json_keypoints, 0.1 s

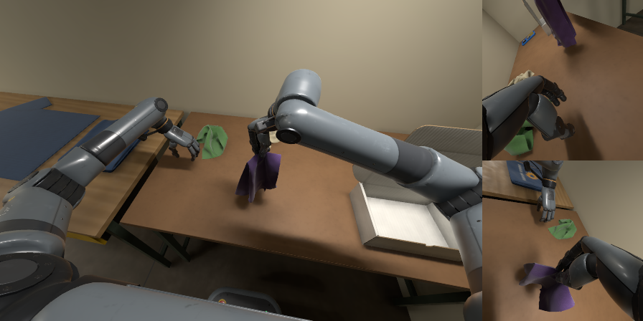R 495 11 247, -15 -9 -99, 76 63 -17, 0, tips 16 38 124, 24 52 125, 6 53 124, -13 48 121. L 588 322 79, -2 9 -100, -8 99 9, 50, tips 17 -14 123, 27 -80 125, 6 -80 124, -16 -80 121. Base. Head 9 49. Camera 128 12 624, 65 10 -75, 15 -99 0
{"right": {"points": [512.3, 21.1, 365.3, 487.2, 4.3, 248.7, 502.5, 16.8, 245.4], "thumb": [15.8, 37.8, 123.7], "index": [23.9, 51.8, 124.8], "middle": [5.6, 52.6, 124.0], "ring": [-12.6, 47.5, 121.1]}, "left": {"points": [590.8, 311.8, 198.0, 585.7, 357.0, 81.6, 591.3, 287.5, 75.4], "thumb": [16.7, -13.7, 123.3], "index": [26.6, -80.0, 124.9], "middle": [5.6, -80.2, 124.5], "ring": [-15.5, -79.7, 121.0]}, "base": [0.0, 0.0, 0.000], "head": [0.151, 0.852]}

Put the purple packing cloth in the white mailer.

{"right": {"points": [518.0, 16.8, 364.5, 487.8, 0.9, 249.0, 504.7, 10.8, 245.0], "thumb": [18.4, 55.3, 117.5], "index": [22.9, 41.6, 120.7], "middle": [5.6, 48.7, 121.9], "ring": [-13.1, 48.2, 121.0]}, "left": {"points": [590.7, 311.7, 198.0, 585.5, 356.8, 81.6, 591.2, 287.5, 75.4], "thumb": [16.8, -13.7, 123.3], "index": [26.3, -79.4, 124.9], "middle": [5.6, -80.8, 124.5], "ring": [-15.6, -79.9, 121.1]}}
